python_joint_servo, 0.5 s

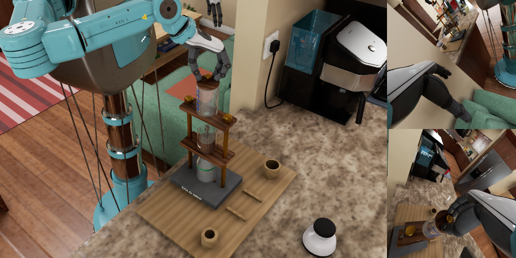R joints 98 56 -88 112 83 -60 24, 468 -183 429, 1 1 -100, 81 59 1, 29, tips 15 25 124, 21 69 125, 4 69 125. L joints 75 115 -107 105 134 -48 -90, 200 510 244, 0 0 -100, -64 77 0, 96, tips 15 12 123, 21 -106 124, 4 -106 125. Torso joints 580. Base. Camera 772 -912 938, -32 68 -66, 91 42 -1
right.servo_j([1.703, 0.975, -1.541, 1.953, 1.441, -1.053, 0.415])
right.gripper.move(0.029)
right.move_thumb(0.015, 0.025, 0.124)
right.move_index(0.021, 0.069, 0.125)
right.move_middle(0.004, 0.069, 0.125)
left.servo_j([1.301, 2.014, -1.871, 1.828, 2.338, -0.837, -1.566])
left.gripper.move(0.096)
left.move_thumb(0.015, 0.012, 0.123)
left.move_index(0.021, -0.106, 0.124)
left.move_middle(0.004, -0.106, 0.125)
torso.move(0.580)
base.move(0.000, 0.000, 0.000)

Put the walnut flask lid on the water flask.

right.servo_j([1.772, 1.091, -1.474, 2.069, 1.536, -1.148, 0.409])
right.gripper.move(0.030)
right.move_thumb(0.015, 0.024, 0.124)
left.servo_j([1.300, 2.015, -1.870, 1.830, 2.337, -0.836, -1.565])
